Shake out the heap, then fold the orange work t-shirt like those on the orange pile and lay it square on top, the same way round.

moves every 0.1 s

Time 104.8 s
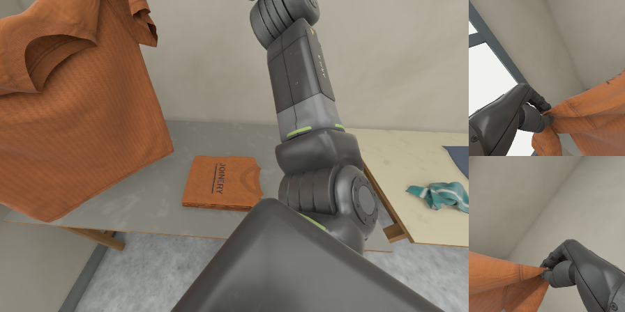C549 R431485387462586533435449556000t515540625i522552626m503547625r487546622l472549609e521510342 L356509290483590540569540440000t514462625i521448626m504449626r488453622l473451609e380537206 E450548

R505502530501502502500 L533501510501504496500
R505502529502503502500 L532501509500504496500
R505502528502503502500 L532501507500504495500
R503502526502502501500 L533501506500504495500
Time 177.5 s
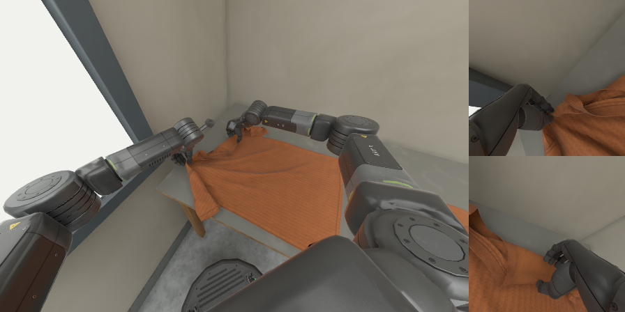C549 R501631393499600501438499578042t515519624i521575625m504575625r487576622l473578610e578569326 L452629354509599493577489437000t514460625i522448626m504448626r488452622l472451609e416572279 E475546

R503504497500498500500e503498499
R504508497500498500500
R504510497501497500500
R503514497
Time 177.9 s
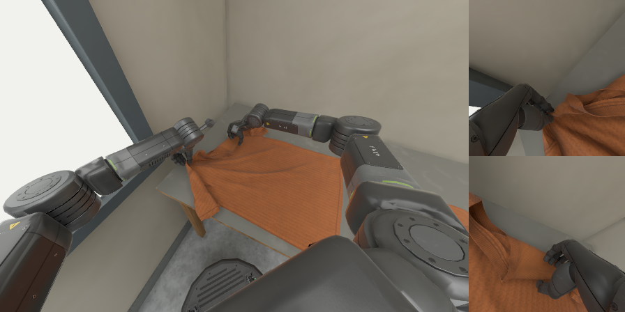C549 R503635392499600501435498576042t515519624i521575625m504575625r487576622l473578610e579569326 L452629354509599493577489437000t514460625i522448626m504448626r488452622l472451609e416572280 E475546

R501514498
R499511499
R499507498
R499503498
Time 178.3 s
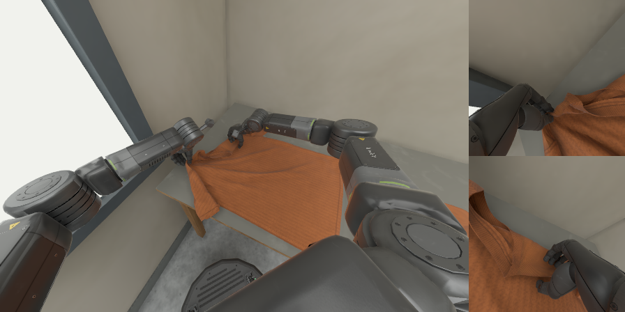C549 R503640392499600501435498576042t515519624i521575625m504575625r487576622l473578610e578571325 L452628354509599493577489437000t514460625i522448626m504448626r488452622l472451609e416572279 E475546

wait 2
R500500499
hold
Rm500500501
R499499499t500504500i500495500m500496500r500494500l500497500
R499499500
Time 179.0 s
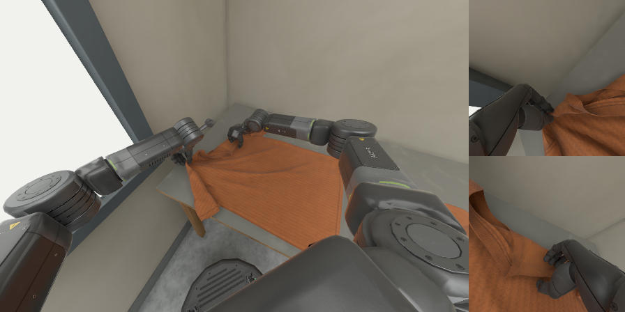C549 R503640392499600502435498576038t515520624i521574625m504574625r487573622l473576610e578571326 L452629354509599493577489437000t514460625i522448626m504448626r488452622l472451609e416572280 E475546

R498499501t500504500m500495500r500494500l500496500
R498499501t500504500i500495500m500496500r500494500l500496500
R498499501t500504500i500495500m500496500r500494500l500496500
R498499501t500504500i500495500m500495500r500494500l500496500
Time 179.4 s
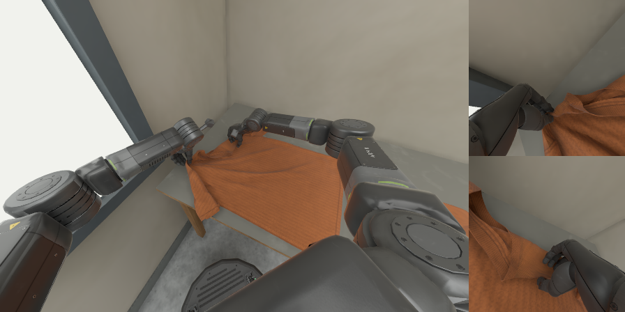C549 R502640393499600502435498576029t515525624i521568625m504569625r487566622l473571610e577572326 L452629354509599493577489437000t514460625i522448626m504448626r488452622l472451609e416572280 E475546

R498499501t500504500i500495500r500494500l500495500
R498499501t500504500i500495500m500496500r500494500l500495500
R497499501t500504500i500495500m500495500r500494500l500495500
Rt500504500i500495500r500494500l500494500
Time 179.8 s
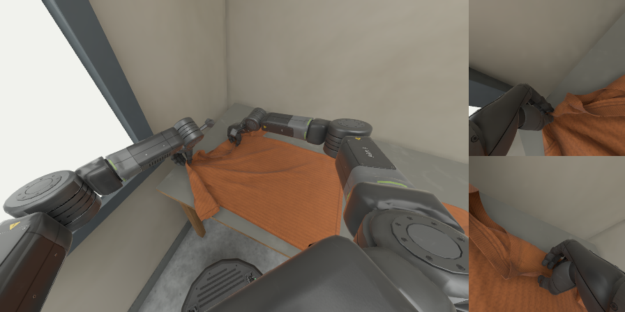C549 R501640394499600502435498576019t515529624i521563626m504563625r487558622l473566610e576572326 L452629354509599493577489437000t514460625i522448626m504448626r488452622l472451609e416572280 E475546

R498499501t500505500i500494500m500496500r500494499l500494500
R498499501t500505500i500494500m500495500r500494499l500494500
R498500501t500506500i500494500r500494500l500494500
R498500501t499506499i500493499m500495500r500495500l500494500
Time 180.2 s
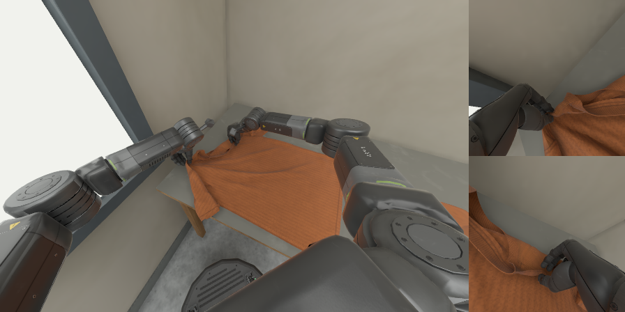C549 R501640395499600502435498576011t516532625i521558626m504558625r487551622l472558610e575572327 L452628354509599493577489437000t514460625i522448626m504448626r488452622l472451609e416572280 E475546

R498500501t499507499i500493499m500495500r500495500l500494500
Rt499506499i500493499m500495500l500494500
Ri500494499m500495500l500494499
Rt500504500i500494499m500495500
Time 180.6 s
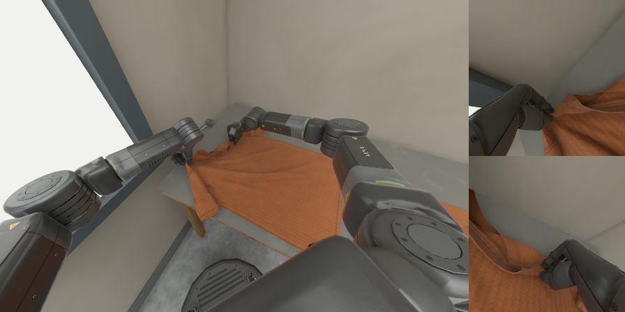C549 R500640396499600502435498576000t515537624i521552626m504553625r487547622l472551609e574572327 L452629354509599493577489437000t514460625i522448626m504448626r488452622l472451609e416572280 E475546

Rt500505500i500494499m500495500
Rt500506500m500494500l500499500
Rt500504499i500496499m500498499
Rt501517494i499490496m500495497
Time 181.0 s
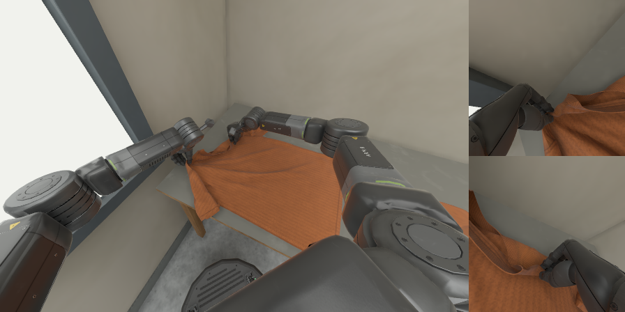C549 R500639396499600502435498576000t515537626i522551626m504551626r487547621l472549609e574572327 L452628354509599493577489437000t514460625i522448626m504448626r488452622l472451609e416572280 E475546

Rt503528488i498483493m501492495
Rt504534484i497481491m501490495
hold
hold
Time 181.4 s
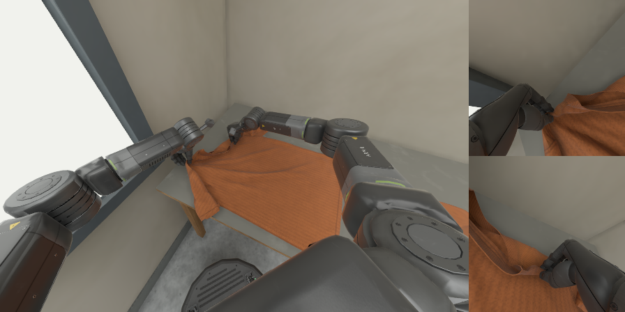C549 R500640396499600502435498576000t515538625i521550626m504550626r487547621l472549609e574572327 L452628354509599493577489437000t514460625i522448626m504448626r488452622l472451609e416572280 E475546

hold
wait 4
R499495498
R498491499499501500500 L500498498
R496484501499502500500 L501497498
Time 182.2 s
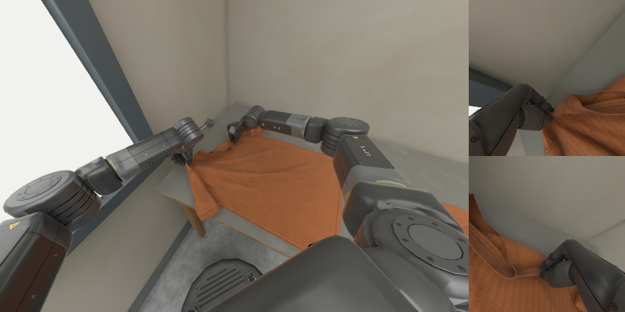C549 R500638395499600501436499576000t515539625i522550626m504549626r487547621l472549609e574571327 L452628354508599493577489437000t514460625i522448626m504448626r488452622l472451609e416572279 E475546

R494480503500503500500 L502497497
R493477505500503500500 L502497497
R493478507500503499500 L501497497
R492480509499504499500 L500497498
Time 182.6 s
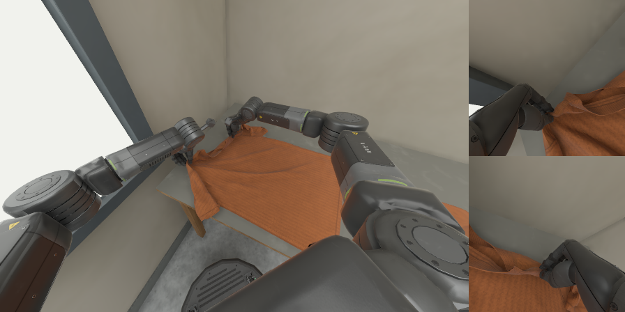C549 R498629398500600500439500579000t515539625i522550626m504549626r487547621l472549609e572568329 L453628353509599493577489437000t514460625i522448626m504448626r488452622l472451609e416572280 E475546

R490482510500505500500 L500497498
R489485511500505500500 L499497498
R489486513500505500500 L499497498
R488489514500505500500 L499497498
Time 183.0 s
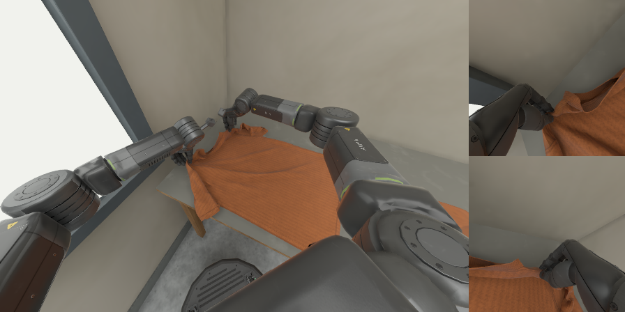C549 R493624404500600500445500583000t515539625i522550626m504549626r487547621l472549609e566566331 L453627353509599493577489437000t514460625i522448626m504448626r488452622l472451609e416572279 E475546

R488490515501505500500
R488494515501505499500 L499498498500499501500
R488498516500505500500 L498499497
R487503515500505500500 L498501498
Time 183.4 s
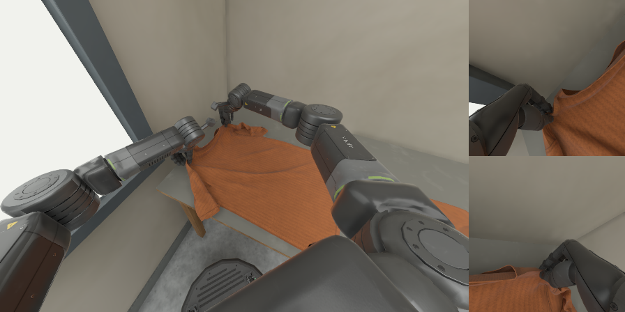C549 R489623411500600499451501587000t515539625i522550626m504549626r487547621l472549609e556565332 L452627353508599493577490437000t514460625i522448626m504448626r488452622l472451609e416571280 E475546

R488507514501506500500 L497503499
R489511513501505500500 L496505499
R491513512501505500500 L496505499
R493511508 L496504500
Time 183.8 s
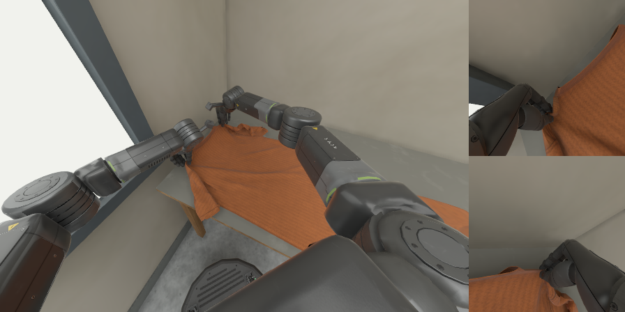C549 R484628416500600500457500590000t515539625i522550626m504549625r487547621l472549609e544567332 L451629353508599493577490437000t514460625i522448626m504448626r488452622l472451609e416572279 E475546

R495508504501503500500 L497503500
R498503502
R499500500
hold
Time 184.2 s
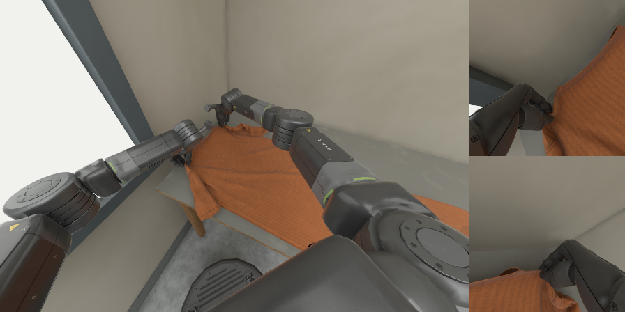C549 R484630418500600500459500591000t515539625i522550626m504549625r487547621l472549609e539569332 L451630353508599493577490437000t514460625i522448626m504448626r488452622l472451609e416573279 E475546

hold
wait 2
R500498497
hold
hold
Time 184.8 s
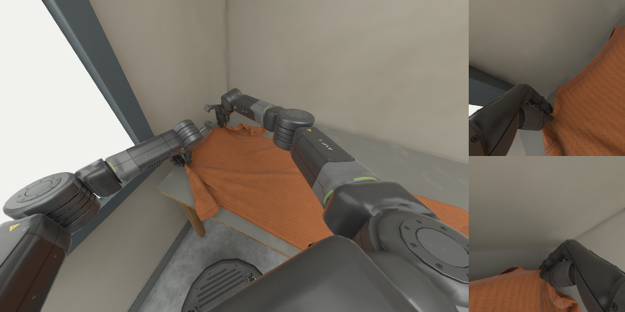C549 R484630417500600500459500591000t515539625i522550626m504549625r487547621l472549609e540569332 L451630353508599493577490437000t514460625i522448626m504448626r488452622l472451609e416573279 E475546

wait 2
R500501498 L499501498
R500504498 L499504498
R500508499500501499500 L499509498
R499510499 L498511499
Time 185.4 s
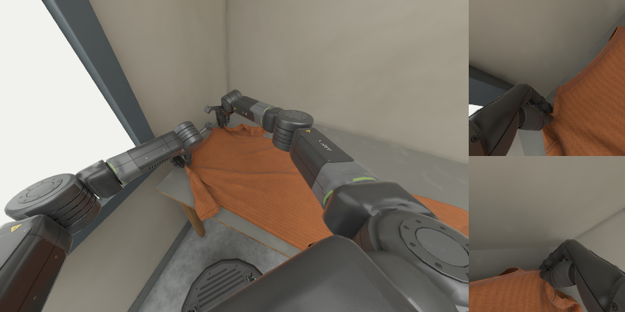C549 R484632417500600500459500591000t515539625i522550626m504549625r487547621l472549609e539569332 L451632353508599493577490437000t514460625i522448626m504448626r488452622l472451609e416574279 E475546

R498512498500502500500 L498512499
R499511498 L499511499
R500509499500502500500 L500510498
R500506499 L499507498
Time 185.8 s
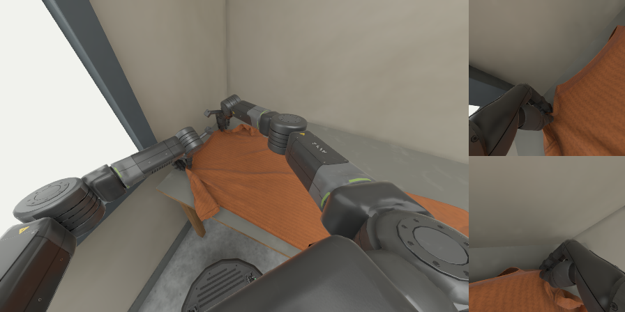C549 R484637417500600500461500592000t515539625i522550626m504549625r487547621l472549609e536572331 L451637353508599493577490437000t514460625i522448626m504448626r488452622l472451609e417577278 E475546

hold
L499500499
hold
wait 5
R500497498t503528487i498485493m500494496r500502501l499502501 L499497499t504471487i497517493m501507496r500498500l499498500
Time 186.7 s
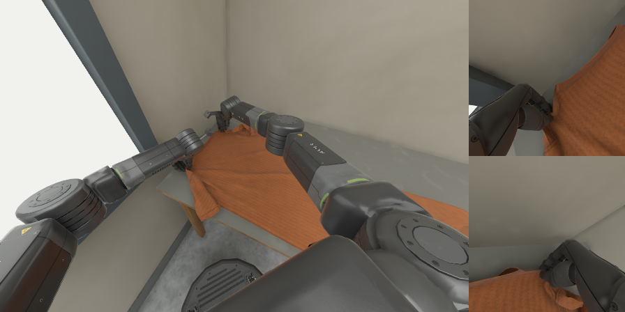C549 R483638418500600500462500592000t515539625i522550626m504549625r487547621l472549609e534572330 L450638353508599493577490437000t514460625i522448626m504448626r488452622l472451609e417577278 E475546

R500495498t501510495i499499498m500506499r500508500l498508501 L499496499t503489495i498502498m500496499r500493500l498492501
R500494498t500489499i500515500m500516500r500518501l499519501 L498495499t502511499i499487500m500483501r499481502l499481501
R499494499t501481500i502520500m500519501r500519500l500521500 L498494498t502519500i500483500m500486500r500480500l500478500
R499494499t501478501i501520500m500515500r500518500l501515499 L498494499t501523500i500481498m500484499r500486500l501485499
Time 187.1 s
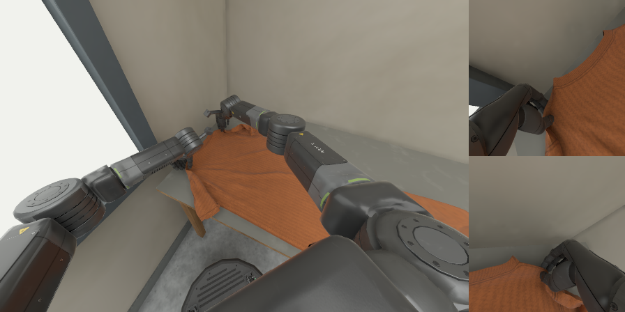C549 R483637418500600500462500592014t515533624i521562625m504562625r487562622l471565610e535572331 L450637353508599493577490437015t516466624i521438626m504435626r487437623l471435610e416577278 E475546

R499494498t500487501i501512500m500511500l501507499 L499494499t500514500i500488499m500492499r501493498l501493499
R500494497t500496500i500504500m500506500l501505499 L499495499t500504499i500496499r500494499l501496500
R500494498t500501500 L499495499t500499500m500499500l501497500
R499494498i500499500 L499495499r500497500
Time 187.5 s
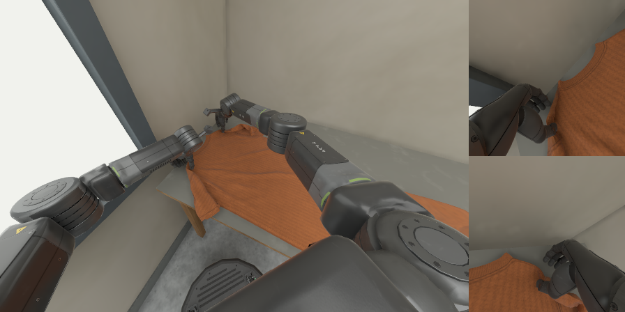C549 R483635418500600500462500592037t515520624i521573626m504572625r487572622l472574609e536571331 L450635353508599493577490437037t515479624i521427625m504427625r488428621l472426610e416576278 E475546

R499494498 L499495499
R499494498 L499495499
R500495498 L499495499e499495501
R500496498 L499496499
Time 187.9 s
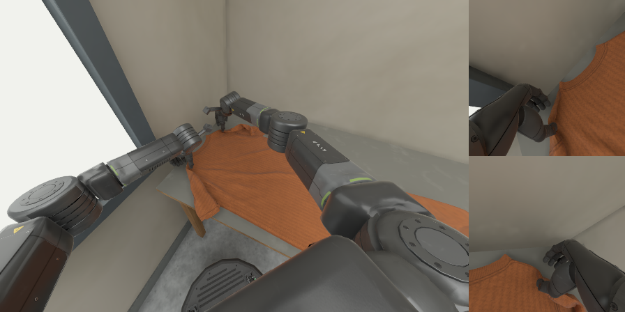C549 R483633418500600500462500592036t515521624i521572626m504573625r487573622l473575609e536570331 L450633353508599493577490437036t515479624i521428625m504427625r488427621l473425609e416575278 E475546

hold
hold
hold
R499490497 L500492498501501500500
R500481495 L501483497502503501500
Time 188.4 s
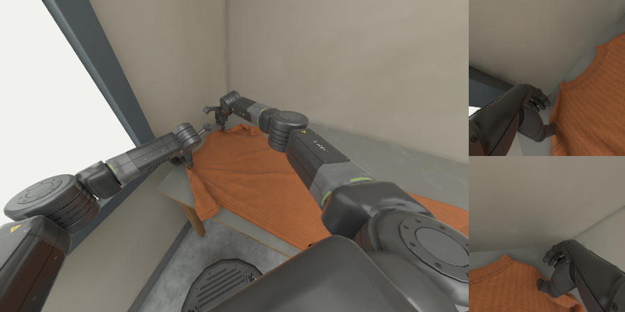C549 R483632418500600500462500592036t515521624i521572626m504573625r487573622l473575609e537569331 L449632353508599493577490437036t515478624i521428625m504427625r488427621l473425609e415574278 E475546

R504469494500501500500 L503472495502504502500
R508463492500502500500 L505467492502506503500
R513461489500504500500 L507464491503507503500
R518464487500505500500 L509466489502507502500e493482500
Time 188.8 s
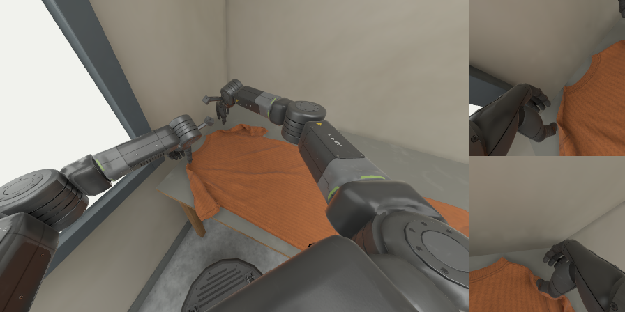C549 R486619415500600500464500593036t515521624i521572626m504573625r487573622l473575609e547563333 L451620351504600497572495431036t515478624i521428625m504427625r488427621l473425609e412569278 E475546

R523469485500505500500 L512469488502506501500
R527473484500505500500 L514473487501506501500
R530479482500505500500 L515478487501506501500
R532481482499505500500 L516480487501506501500
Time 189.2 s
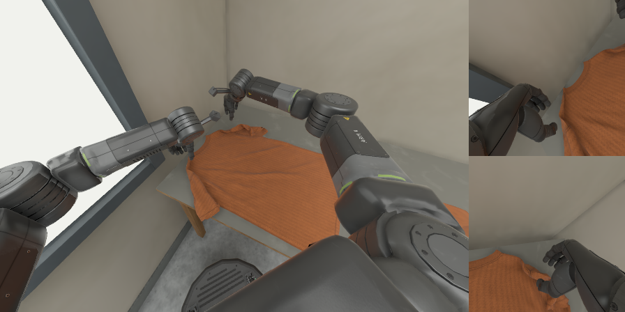C549 R496608409500600501471499596036t515521624i521572626m504573625r487573622l473575609e563557332 L456610347502600499566498425036t515478624i521428625m504427625r488427621l473425609e410563278 E475546

R534485481499505500500 L517484486501505501500
R534488482499504500500 L517487486501505501500
R528492484500503500500 L514491488
R521495488500502500500 L510493491501503500500
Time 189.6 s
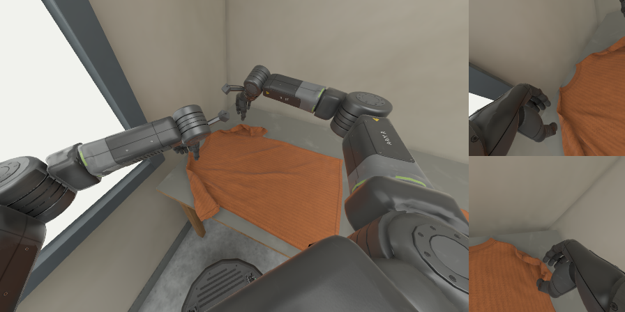C549 R510604403500600500477500597036t515521624i521572626m504573625r487573622l473575609e577555328 L463604342500600500561500421036t515478624i521428625m504427625r488427621l473425609e411561279 E475546

R510497493
hold
R499499499 L499499499
hold
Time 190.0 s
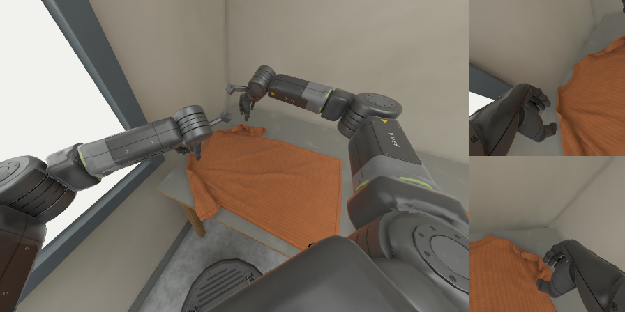C549 R512603401500600500478500598036t515521624i521572626m504573625r487573622l473575609e580555327 L464604341500600500559500420036t515478624i521428625m504427625r488427621l473425609e411561279 E475546

hold
hold
B500500499
B497499493
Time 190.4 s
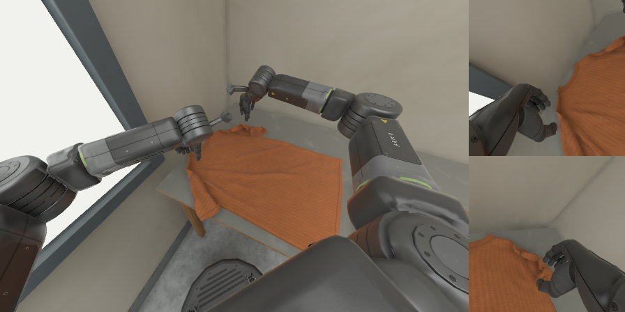C549 R513604401500600500478500598036t515521624i521572626m504573625r487573622l473575609e580555327 L464604341500600500560500420036t515478624i521428625m504427625r488427621l473425609e411561279 E475546

B492497482
B486494468
B481492456
B476490444
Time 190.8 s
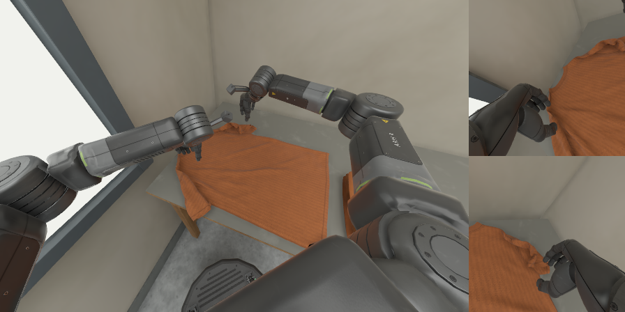C549 R513604401500600500478500598036t515521624i521572626m504573625r487573622l473575609e581555326 L465604341501600500559500420036t515478624i521428625m504427625r488427621l473425609e412561279 E475546

B473489436
B470488429
B468488426
B466488422
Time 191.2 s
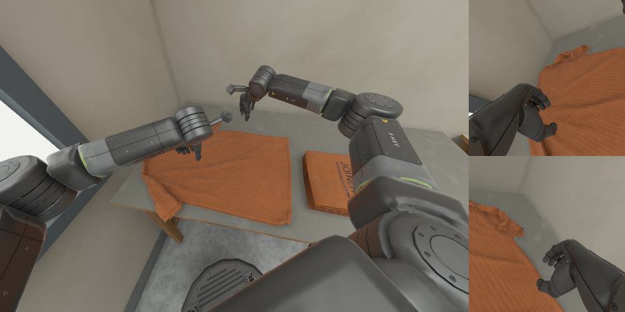C549 R513604401500600500478500598036t515521624i521572626m504573625r487573622l473575609e580555327 L464604341500600500559500420036t515478624i521428625m504427625r488427621l473425609e411561279 E475546

B467488423
B468488426
B471489432
B475490440
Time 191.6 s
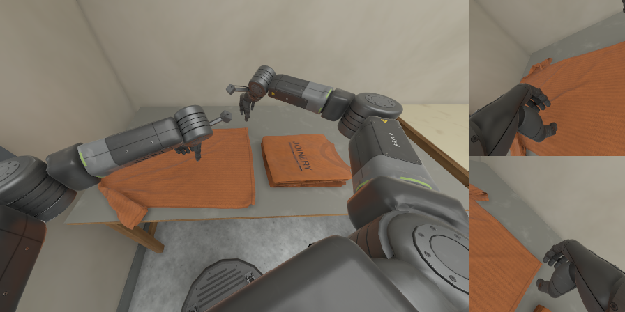C549 R512603401499600500478500598036t515521624i521572626m504573625r487573622l473575609e579555327 L464603341500600500559500420036t515478624i521428625m504427625r488427621l473425609e410561279 E475546

B479492449
B483493461
B489495474
B495498487
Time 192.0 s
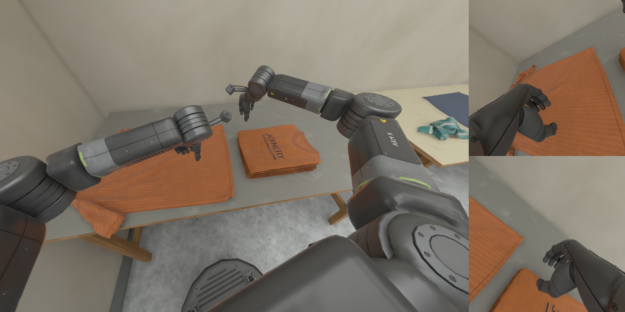C549 R512603401500600500478500598036t515521624i521572626m504573625r487573622l473575609e579555328 L464604341500600500560500420036t515478624i521428625m504427625r488427621l473425609e410561280 E475546

R499499500
hold
hold
hold
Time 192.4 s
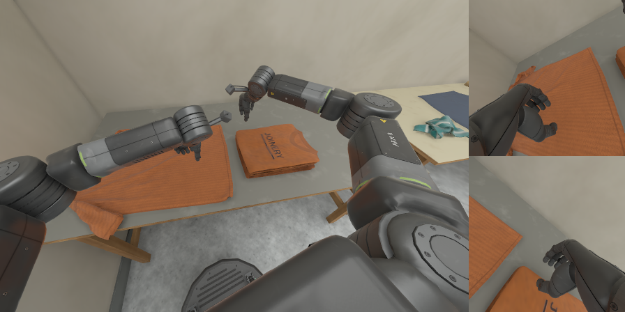C549 R512604401500600500478500598036t515521624i521572626m504573625r487573622l473575609e580555327 L464604341500600500560500420036t515478624i521428625m504427625r488427621l473425609e411561279 E475546

hold
hold
hold
hold
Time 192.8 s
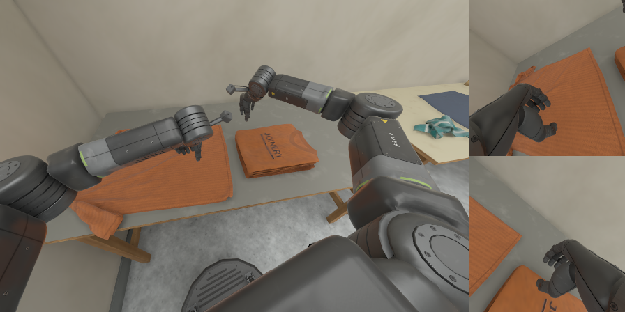C549 R512604401500600500478500598036t515521624i521572626m504573625r487573622l473575609e580555327 L464604341500600500559500420036t515478624i521428625m504427625r488427621l473425609e411561279 E475546

hold
hold
E504499
E524498
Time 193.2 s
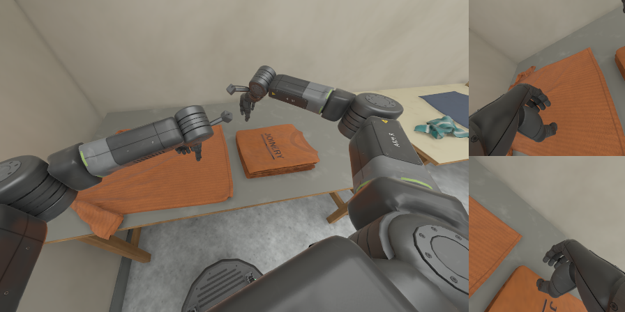C549 R514604401500600500479500598036t515521624i521572626m504573625r487573622l473575609e581555326 L465604341500600500559500419036t515478624i521428625m504427625r488427621l473425609e411561280 E475546

E555496
E583494
E595493
E583494
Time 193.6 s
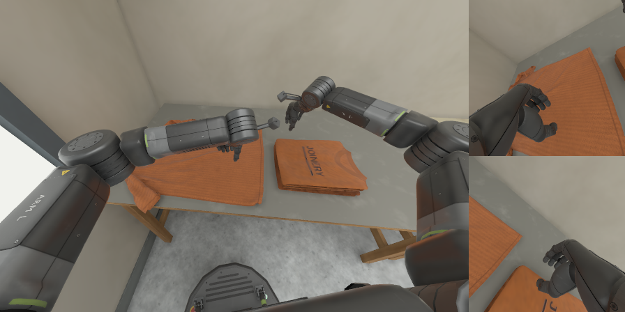C548 R569604386500600500511500599036t515521624i521572626m504573625r487573622l473575609e608555294 L503604346500600500530500405036t515478624i521428625m504427625r488427621l473425609e433562305 E494545

E554496
hold
hold
hold
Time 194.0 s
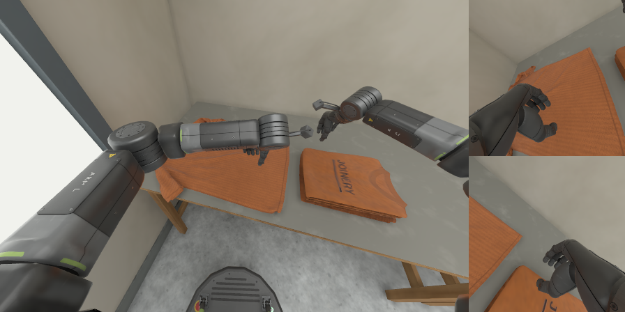C547 R590604375500600500524500597036t515521624i521572626m504573625r487573622l473575609e616555279 L520604344500600500517500401036t515478624i521428625m504427625r488427621l473425609e444562313 E502544

hold
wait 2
R493498493t500497500i500503500m500503500r500503500l500503500 L491499499500501500500t500503500i500497500m500497500r500497500l500497500
R485499486 L482499499500502500500
R476499478 L470500499500504500500
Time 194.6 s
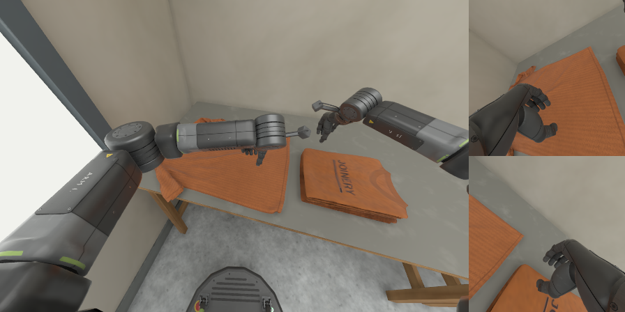C547 R587604373500600500525500597040t515520624i521574626m504575625r487575622l473577609e617555278 L516604343500600500515500401040t515480624i521426625m504425625r488425621l472423609e440562312 E502544

R470500473500501500500 L462501498500505500500
R468502470 L458502498500506500500
R468503469 L458503498500506500500e454500492
R469504469 L458504498500506500500e455499489
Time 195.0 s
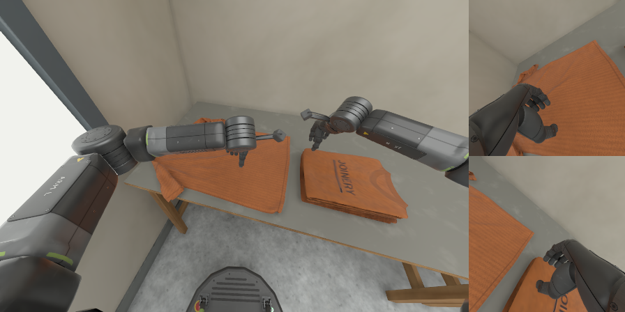C547 R575605362500600501525499597042t515519624i521575626m504575625r487575622l473578609e619556275 L501605343500600500507500400042t515481624i521425625m504424625r488424621l472423609e424563310 E502544

R470505469499501500500 L459505498500506500500
R470506468 L458506498500506500500
R470507468 L458507498500506500500
R470507468500501500500 L458507498500507500500
